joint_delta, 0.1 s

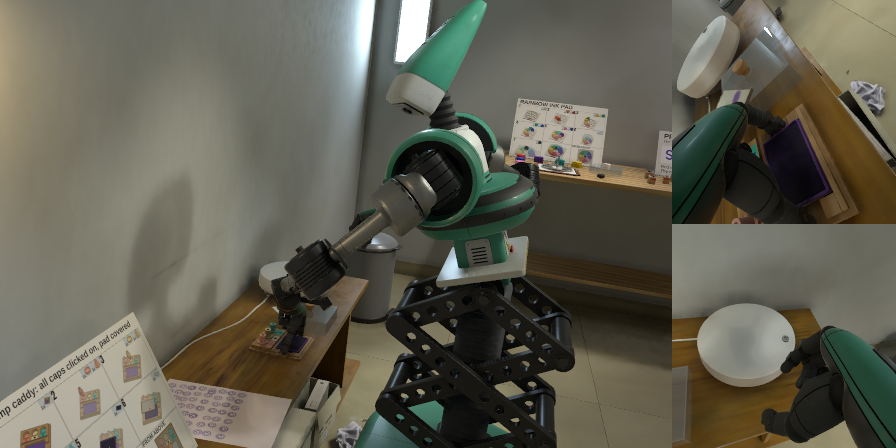R joints -47 44 41 128 -131 34 -131, 391 -416 206, 22 37 -90, 85 -53 -1, 28, tips 15 17 124, 15 77 125, 6 43 74, -10 41 66, -22 39 59. L joints 64 26 -91 82 69 -31 -37, 450 -34 22, 9 0 -100, -5 100 0, 96, tips 15 12 123, 24 -103 125, 7 -106 125, -10 -40 66, -21 -39 60. Torso joints 99. Base. Camera -69 1556 831, 25 -93 -27, -95 -29 10

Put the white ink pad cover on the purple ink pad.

Rt500500500i500500500m500500500r500500500l500500500 L506510504523489488518500t500499501i500498500m500500500r500500499l500500499 B500500500
